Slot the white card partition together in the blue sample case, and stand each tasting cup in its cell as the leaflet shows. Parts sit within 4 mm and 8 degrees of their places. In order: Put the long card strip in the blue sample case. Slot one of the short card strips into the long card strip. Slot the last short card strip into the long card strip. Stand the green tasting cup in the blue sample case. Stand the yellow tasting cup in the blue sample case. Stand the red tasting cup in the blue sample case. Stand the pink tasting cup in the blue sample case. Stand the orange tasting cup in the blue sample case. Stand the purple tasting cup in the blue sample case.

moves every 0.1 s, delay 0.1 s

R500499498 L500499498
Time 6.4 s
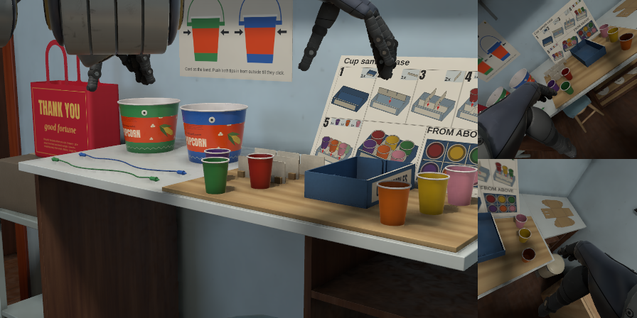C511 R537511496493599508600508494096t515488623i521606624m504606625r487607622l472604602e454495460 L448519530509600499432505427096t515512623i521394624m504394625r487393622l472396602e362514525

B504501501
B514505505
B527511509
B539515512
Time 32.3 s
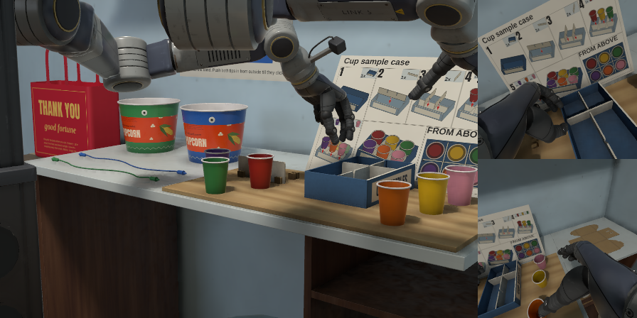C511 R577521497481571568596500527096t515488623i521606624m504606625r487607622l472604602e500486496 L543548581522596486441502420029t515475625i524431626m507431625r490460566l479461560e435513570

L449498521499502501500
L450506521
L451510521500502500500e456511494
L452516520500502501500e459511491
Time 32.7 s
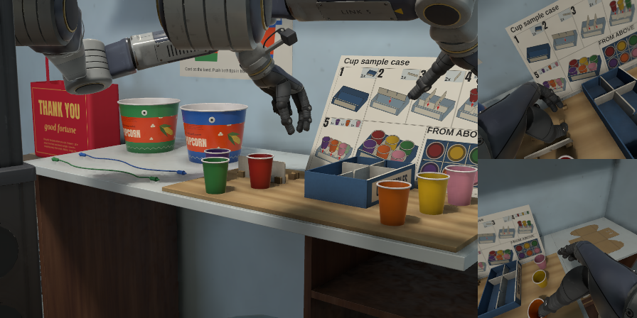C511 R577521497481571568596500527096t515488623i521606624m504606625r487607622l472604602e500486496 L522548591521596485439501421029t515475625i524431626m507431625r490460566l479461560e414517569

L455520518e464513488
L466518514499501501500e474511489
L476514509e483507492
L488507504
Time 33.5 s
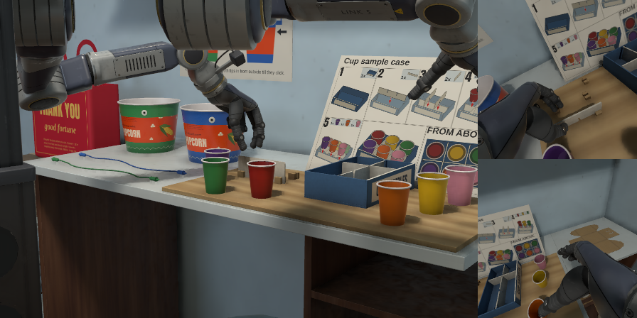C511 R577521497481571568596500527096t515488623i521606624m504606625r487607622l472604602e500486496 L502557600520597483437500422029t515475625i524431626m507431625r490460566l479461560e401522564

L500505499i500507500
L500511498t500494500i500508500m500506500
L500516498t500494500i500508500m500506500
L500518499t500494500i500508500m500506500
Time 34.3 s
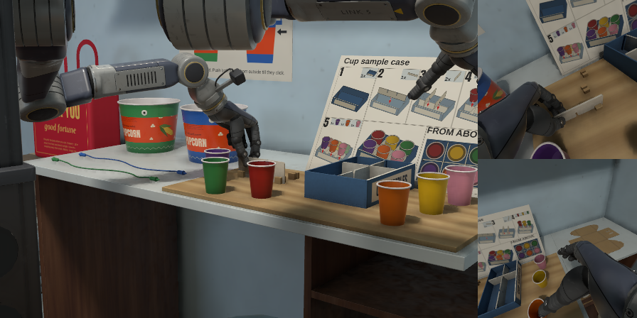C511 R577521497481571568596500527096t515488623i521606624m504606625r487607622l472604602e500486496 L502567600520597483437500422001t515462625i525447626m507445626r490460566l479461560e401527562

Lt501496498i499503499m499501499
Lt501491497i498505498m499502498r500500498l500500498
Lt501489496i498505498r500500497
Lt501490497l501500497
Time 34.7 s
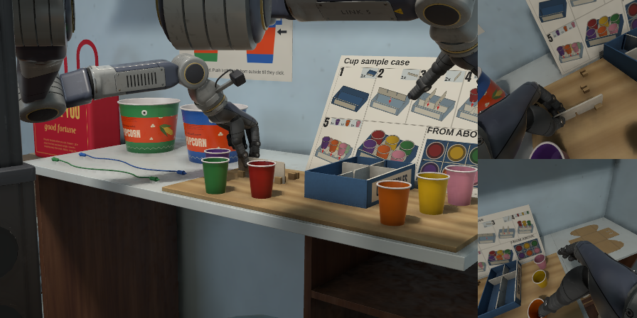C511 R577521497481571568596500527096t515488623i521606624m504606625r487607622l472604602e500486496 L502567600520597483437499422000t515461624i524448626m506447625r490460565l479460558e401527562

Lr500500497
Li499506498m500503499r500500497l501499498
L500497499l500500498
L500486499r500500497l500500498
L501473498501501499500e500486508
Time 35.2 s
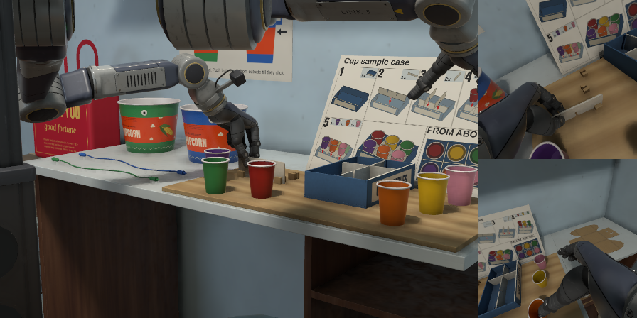C511 R577521497481571568596500527096t515488623i521606624m504606625r487607622l472604602e500486496 L502566600520597483437499422000t515461624i524448626m506447625r491460561l479460555e401526562

L509464492501503499500m500502499r500500497l500499498
L518463484500504500500
L530469476499506501500
L538479470500508501500t500492497m500503498r499499499l500499498e531485513
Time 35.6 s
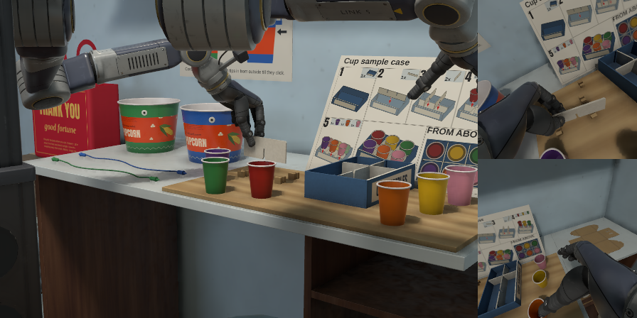C511 R577521497481571568596500527096t515488623i521606624m504606625r487607622l472604602e500486496 L508552595520597483434500425000t515461624i524448626m506446625r491460558l479459553e407519567

L542489467500508500500e534489510
L543496465500507500500e537493506
L543499465500507500500t501492498r500499499e540496503
L543499466500507500500e541495501
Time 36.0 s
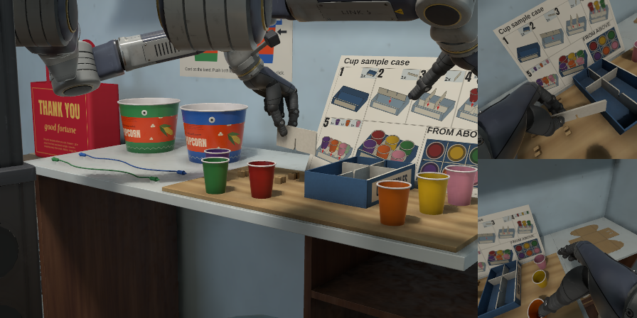C511 R577521497481571568596500527096t515488623i521606624m504606625r487607622l472604602e500486496 L524548583517597481426499433000t514461624i524449626m506446625r490459557l478458551e418515570

L541500466500507500500e540495499
L538502468500507500500r500498499e537498496
L529507476e529501495
L519509484500501499500e519502495
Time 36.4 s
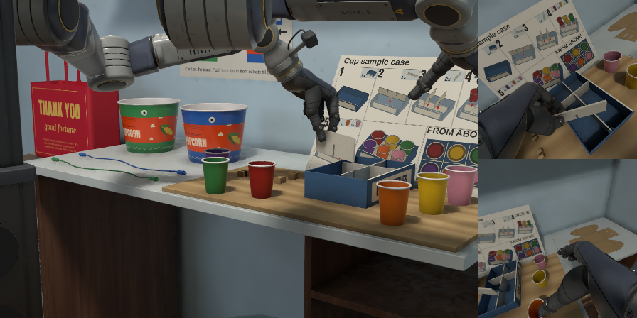C511 R577521497481571568596500527096t515488623i521606624m504606625r487607622l472604602e500486496 L542549568514597478419498441000t514461624i524449626m506445625r490458556l478458551e436513570

L508506492
hold
L499500499
hold
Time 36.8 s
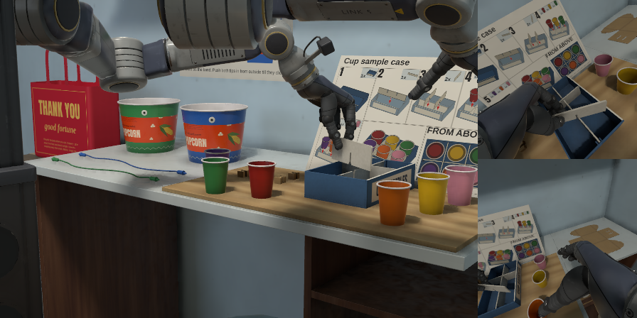C511 R577521497481571568596500527096t515488623i521606624m504606625r487607622l472604602e500485496 L547551564514597478419499442000t514461624i524449626m506445625r490457556l478458551e440514568

hold
L500499499500495499500
L499499499500490497500
L498500498501490497500
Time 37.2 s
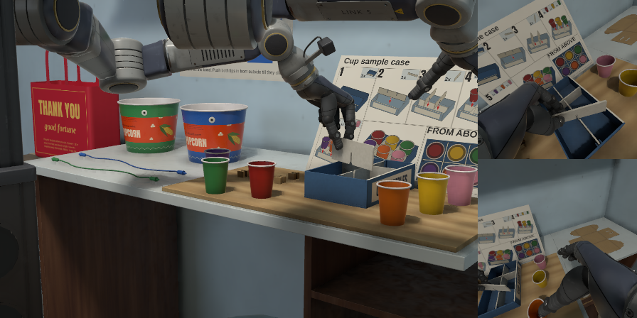C511 R577521497481571568596500527096t515488623i521606624m504606625r487607622l472604602e500485496 L547551564518596479423500436000t514461624i524449626m506445625r490457556l478458551e440515568

L498500498501492498500
L499502499
L500504499
L500505499500500500500
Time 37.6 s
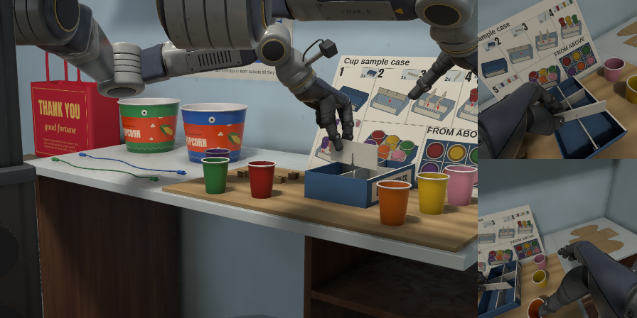C511 R577521497481571568596500527096t515488623i521606624m504606625r487607622l472604602e500485496 L547552564521596481428502431000t514461624i524449626m506445625r490457556l478458551e440517568

L499504499
L499504499
L499504499500498500500
L498504497500492500500
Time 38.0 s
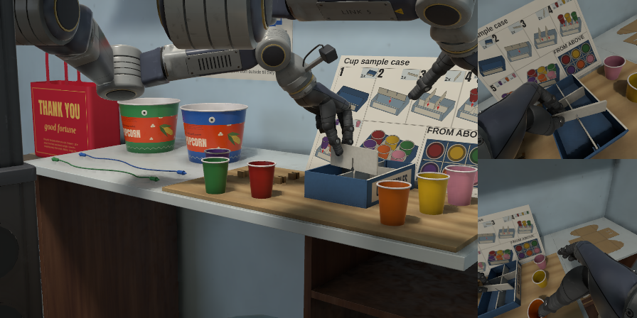C511 R577521497481571568596500527096t515488623i521606624m504606625r487607622l472604602e500485496 L547555564521596481429502430000t514461624i524449626m506445625r490457556l478458551e439518567

L496503495500486500500e506501498
L496502494500484500500e508501498
L496501495500483500500e510502497
L497503496500488500500
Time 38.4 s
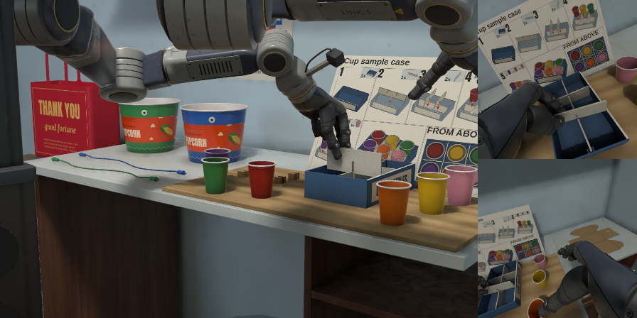C511 R577521497481571568596500527096t515488623i521606624m504606625r487607622l472604602e500486496 L546556563525596486447502415000t514461624i524449626m506445625r490457556l478458551e442519566

L499504498
hold
hold
L499499499t502492497i498506498m500503499
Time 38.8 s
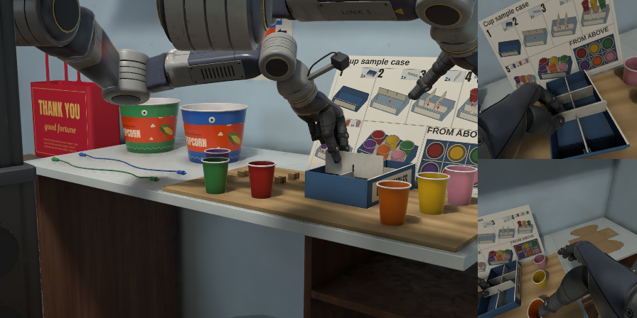C511 R577521497481571568596500527096t515488623i521606624m504606625r487607622l472604602e500486496 L545557563526596487450502413000t514461624i524449626m506445625r490457556l478458551e443520566

hold
L499500499
L499505499
L500512499
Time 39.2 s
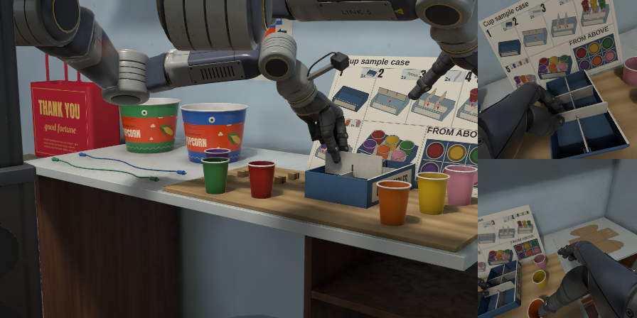C511 R577521497481571568596500527096t515488623i521606624m504606625r487607622l472604602e500486496 L545558563526596488450502413000t514461624i523449626m507445625r490457556l478458551e443520566

L500516499500499500500
L499516498
L499513499
L499510499
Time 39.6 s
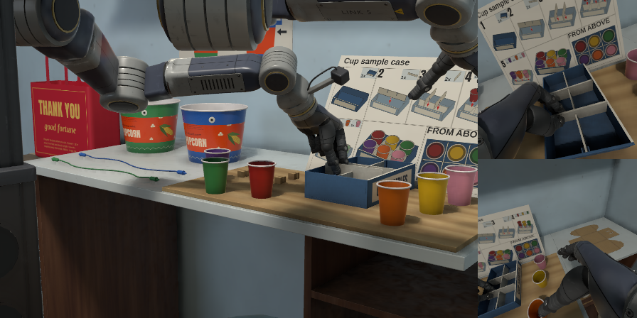C511 R577521497481571568596500527096t515488623i521606624m504606625r487607622l472604602e500486496 L545564562526596488451502413000t514461624i523449626m507445625r490457556l478458551e442523564

L499506499
hold
hold
hold
hold
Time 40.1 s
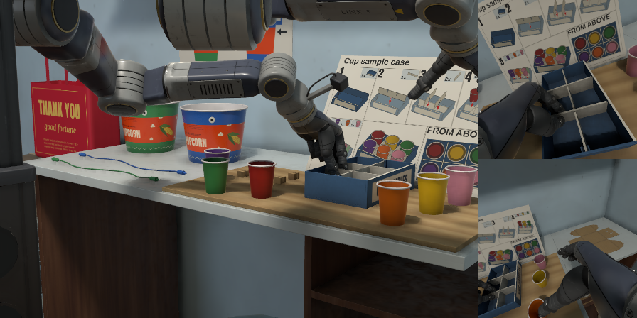C511 R577521497481571568596500527096t515488623i521606624m504606625r487607622l472604602e500486496 L545566563526596488451502413000t514461624i523449626m507446625r490457556l478458551e442525563

Ri498500500m500487500r500495501
Ri496500500m500461491r500472499l501485506
Ri495500500m501444468r501440477l505454502
Rm502454454r502442452l507437477
Ri498500500m502478460r505467448l506453454
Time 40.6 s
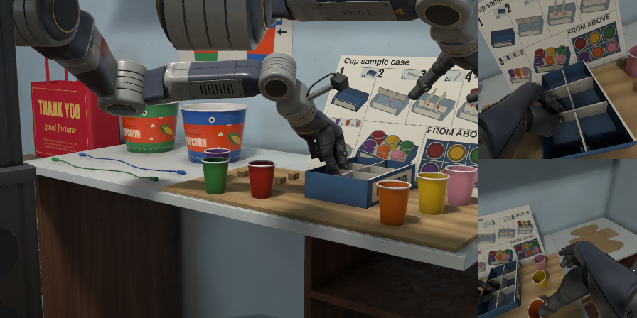C511 R577521497481571568596500527077t515488623i517605624m505556605r486558610l473571608e500486496 L545566563526596488451502413000t514461624i523449626m507446625r490457556l478458551e442525563

Rr503493469l504482458
Rr500499492
Rr500500498l501500496
Rr499500497l501501498 L500499499500500500500
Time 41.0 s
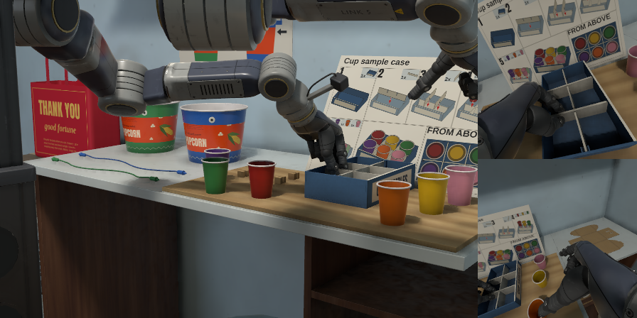C511 R577521497481571568596500527072t515488623i515605624m506544575r490540569l479538562e500486496 L545566563526596488451502413000t514461624i523449626m507446625r490457556l478458551e442525563

Rl500501498
hold
L499500499
hold
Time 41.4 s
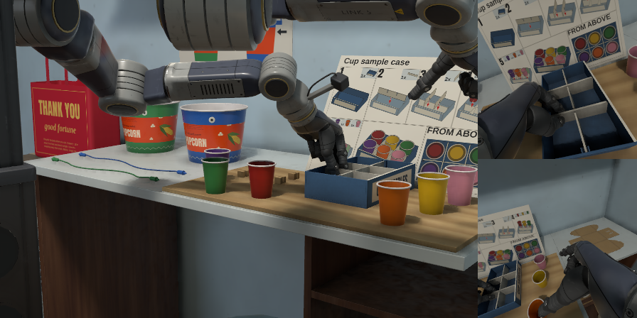C511 R577521497481571568596500527072t515488623i515606624m506544575r490540566l478539560e500486496 L545566563526596488451502413000t514461624i523449626m507445625r490457556l478458551e442525563

Le501513492
Le502525485
L500499499e503527481
Le504525480
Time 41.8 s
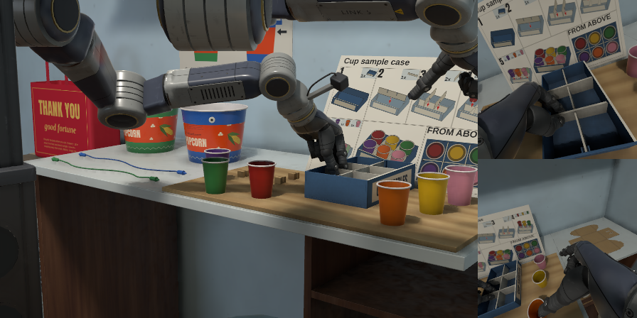C511 R577521497481571568596500527072t515488623i515606624m506544575r490540566l478539560e500486496 L545566563526596488451502413000t514461624i523449626m507445625r490457556l478458551e442533558

Le505524479
Le505522479
Le506520479
R494501503t500505501i500496501 L499500499t501496499i499503499m500502499e505514483
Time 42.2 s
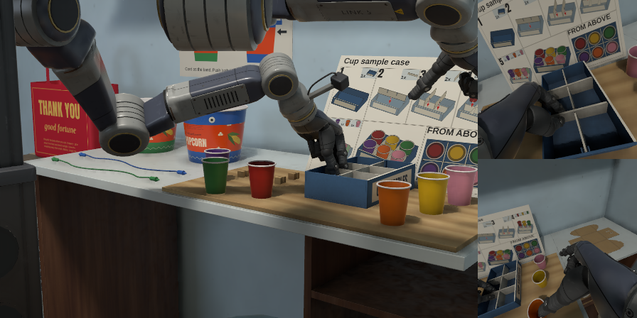C511 R577521497481571568596500527072t515488623i515606624m506544575r490540566l478539560e500486496 L545566563526596488451502413000t514461624i523449626m507445625r490457556l478458551e444543549

R484504510500499500500 L499501499t499500500i500501500m500501500e503506491
R473507519t500505501i500495501 L499501499t500502500i500498500m500498500
R464509526499499500500t500505501i500494501 Lt500503500i500496500m500497500
R458510529499499500500t500512502i500487502m500500498r500501498l501500498e443506493 L499494499t500504500i500496500m500495500
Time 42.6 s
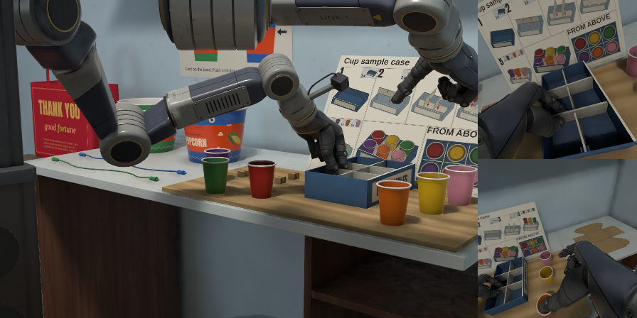C511 R567524505480571567596500528062t515494624i516599625m506544574r490540566l478539560e485488496 L545567563526596488451502413003t514463624i523447626m507444625r490457556l478458551e444545547

R457511530500498500500t500504501i500496501m500500499r500501500l501500500e442505489 L499480499t501507500i500488500m500492500r500501502l500501501
R458511530t500509501i500492501m500500498r500500499l500500498e445506484 L494467501500499499500t501510500i500486500m500489500r500503503l500501504
R458511530500498500500t500496499i500506499m500500501r500500501l500500501e448505480 L487459505499497497500r500502506l500501503
R458511530e451503476 L480454507499496496500r500501504l501501505e498495507
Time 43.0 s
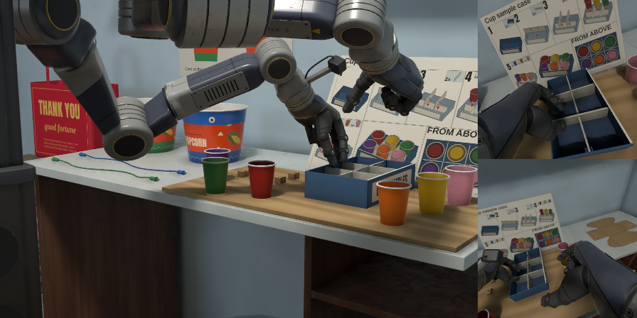C511 R548529519478571567595500531050t515502626i516591627m506544573r490540565l479539558e460490489 L543554564528595488453503412025t515473624i523433626m507433625r490460559l478460554e444541549

R458511530500499499500r500500501e455503473 L477452509499496495500l500500503e496492512
R458511530500498499500e460502472 L475452510498496495500r500500502l500500503e494489515
R458511530 L473453511498495495500r500500502l500500502e494488514
R458510529500499500500 L470458512498495494500r500500502e489490512
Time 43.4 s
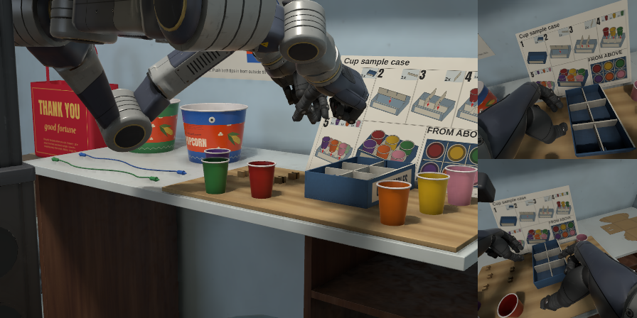C511 R532534531478572566595500533059t515497625i515597626m506544574r490540566l479539560e445491480 L533536568535593488458504409028t515475624i523432626m507431625r490460563l478460557e443539553

R458510529499498500500 L464464514498495494500r500500502e480492512
R458511530e481502479 L457474517498495494500r500500502l500501501e474499507
R458512530500499500500 L453484519498495495500r500500502e470508500
R459514529500499500500e488503485 L451493520498495495500e468513493
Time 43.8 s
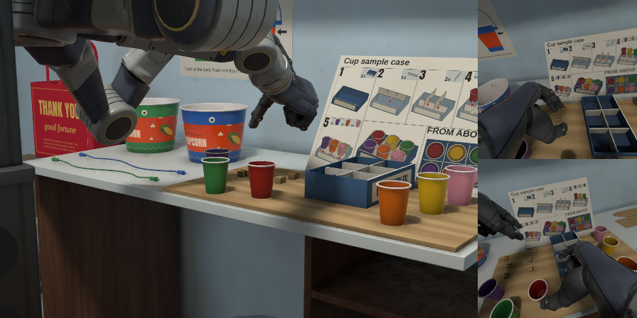C511 R511540547476572565594500535059t515497625i515598626m506544574r490540566l479539560e432490467 L514522577546588488467504406028t515475624i523432626m507431625r490460565l478461559e431538558

R460514529500498500500e492502489 L450497520498495495500e467516488
R460516528e495501493 L450500520498495495500l501500500e468516486
R461517528500499500500e497501496 L450500521498495495500
R466516524500499500500e500502500 L450500521498495495500
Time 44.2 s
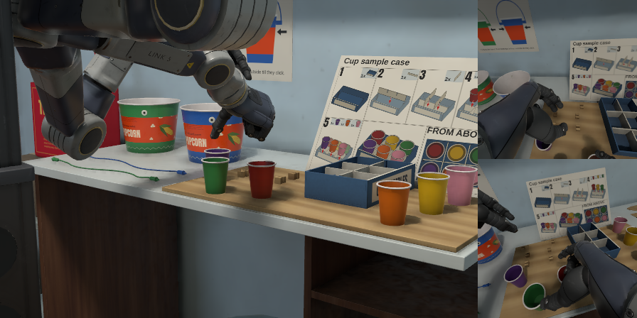C511 R494547560475572564593500537059t515497625i515598626m506544574r490540566l479539560e430491463 L492521587554584489475504403028t515475624i523432626m507431625r490460566l479461559e417544552

R474512517500499500500e502501503 L450500520498496495500
R485507509500499500500e502501503 L450500520498496495500
R494502503e501500501 L450499520498495495500
L450499520499495495500
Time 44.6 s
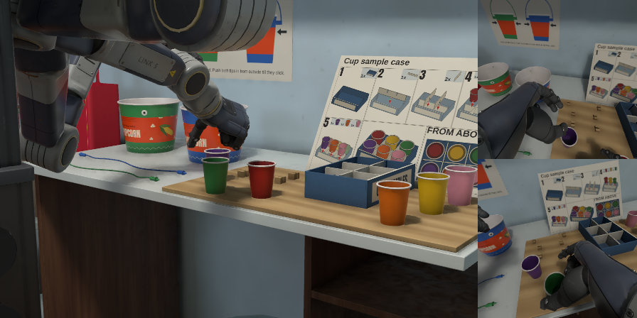C511 R486551566474573564592500538059t515497625i515598626m506544574r490540566l479539560e430491464 L470521597561579491482502402028t515475624i523432626m507431625r490460566l479461559e407549545

L449500520499495495500
L450500520498495495500
L450500520498495495500
L456500518499496496500
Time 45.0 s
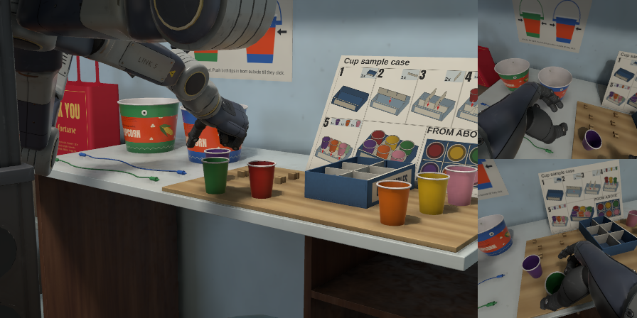C511 R486551566474573564592500538059t515497625i515598626m506544574r490540566l479539560e430491464 L449521606568573493489501401028t515475624i523432626m507431625r490460566l479461559e401549541

L467500513499497497500
L480499507499498498500
R501500498
L499499499
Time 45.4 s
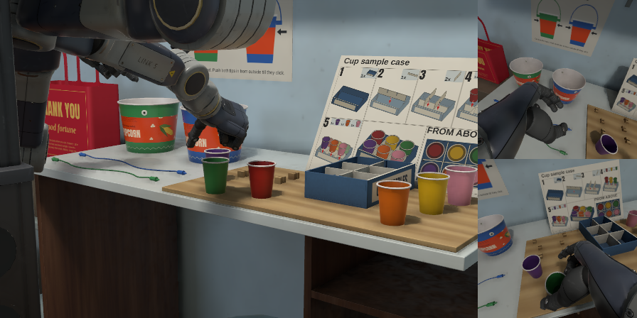C511 R486551566474573564592500538059t515497625i515598626m506544574r490540566l479539560e430491464 L439521611571571494492500400028t515475624i523432626m507431625r490460566l479461559e399548541

hold
hold
hold
R500504498t500503500i500496500
R500510498t500511500i500489500
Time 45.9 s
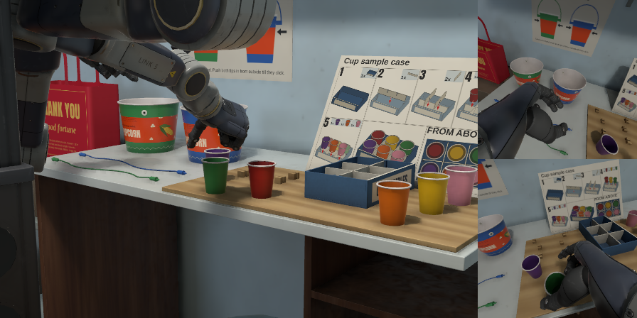C511 R486551566474573564592500538059t515497625i515597626m506544574r490540566l479539560e430492464 L439521611570571495492500400028t515475624i523432626m507431625r490460566l479461559e399548542

R500515499i500489500
R500517499t500510500i500490500
R500514498t500499500i499500500
R500509498t499500500i500499500m500500499r500500499l500500499
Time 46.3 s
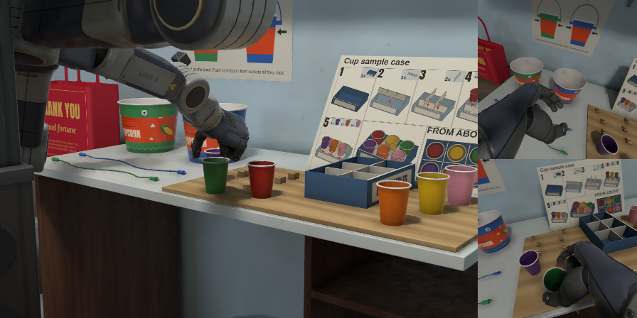C511 R486558566474573564592500538041t515509625i516584626m506544574r490540566l479539560e430498464 L439521611570571495492500400028t515475624i523432626m507431625r490460566l479461559e399548542

R500504498t500501500i500498500m500499500r500500501l500499500
R500501499
Ri500496500m500500501r500500501
Rt500503500l501500500
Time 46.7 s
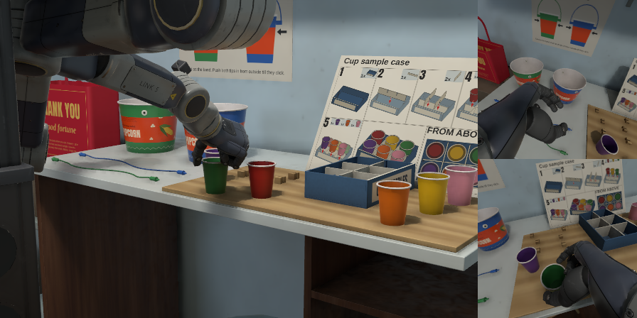C511 R486560566474573564592500538040t515509625i515583626m506543574r490540566l478539560e430500463 L439521611570571495492500400028t515475624i523432626m507431625r490460566l479461559e399548542

R500499498
hold
Rt500499500i500499500
Rt500500499i500498500m500500498r500500498l500501499
hold
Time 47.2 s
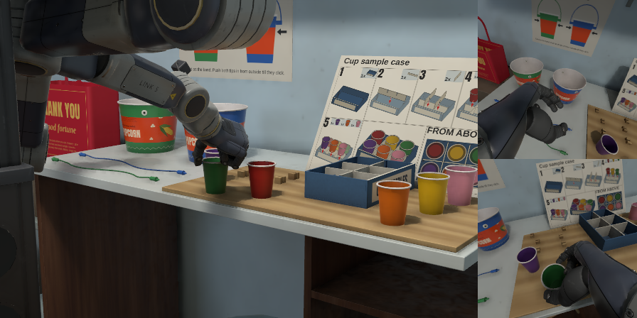C511 R486560566474573564592500538037t515510625i515581626m506544574r490540566l479539559e430499463 L439521611570571495492500400028t515475624i523432626m507431625r490460566l479461559e399548541

Rt500501500i500498500m500500498r500500498l500501498
Rt500503500i500497499m500500498r500500498
hold
hold
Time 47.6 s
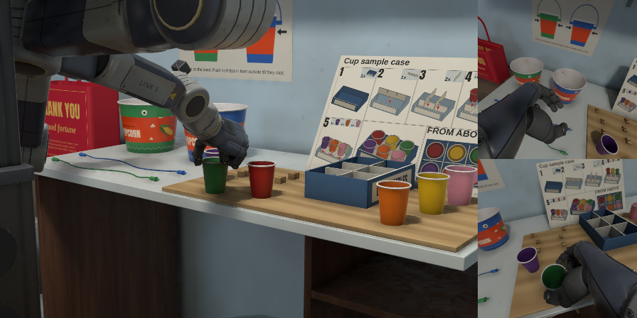C511 R486560566474573564592500538036t515511624i515579625m506544572r490540564l479540557e430499463 L439521611570571495492500400028t515475624i523432626m507431625r490460566l479461559e399548541

R503486499i500498500
R507471500501501500500
R515460501501502500500e503475507
R523456503500503500500e505483509
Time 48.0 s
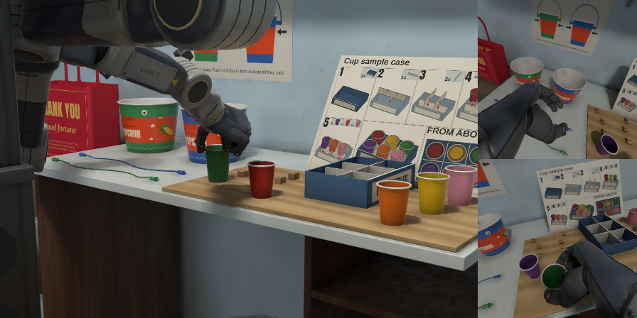C511 R488551566474572564593500537035t515511624i515579625m506544571r490540563l479540557e430495464 L439521611570571495492500400028t515475624i523432626m507431625r490460566l479461559e399548541

R533460505500504499500e510490513
R541469506500504500500e516497521
R548481508500503500500
R552493509500503500500
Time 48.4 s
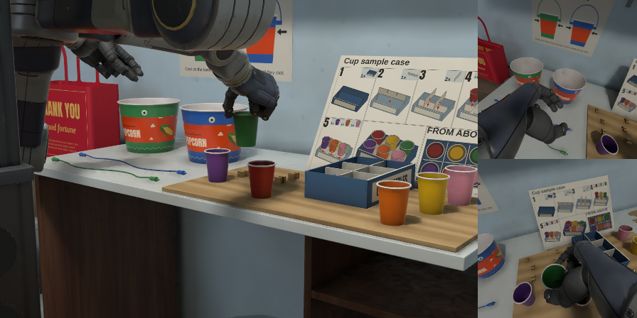C511 R507535570478573565595500532035t515511624i515579625m506544571r490540563l479540557e438490473 L439521611570571495492500400028t515475624i523432626m507431625r490460566l479461559e399548541

R553498510500504500500
R553499509501504500500e536502529
R553500508501503500500i500497500e537500526
R552502508500503500500
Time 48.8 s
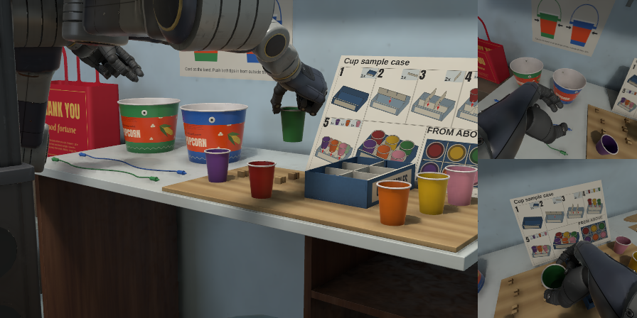C511 R531536574482572566596500527035t515511624i515579625m506544571r490540563l479540557e453491485 L439521611570571495492500400028t515475624i523432626m507431625r490460566l479461559e399549542

R547503508500503500500
R542505507501503500500i500499500
R539507506501503500500
R537507505500503500500m500500501e534504511
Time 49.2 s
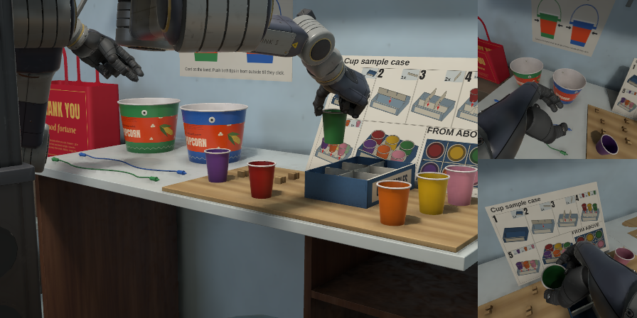C511 R550538578484572567597500523035t515511624i515578625m506544571r490540563l479540557e469494493 L439521611570571495492500400028t515475624i523432626m507431625r490460566l479461559e399549542

R532506504t500501500r500500501e529503507
R525505503501502499500l500500501e523505505
R514504501
hold
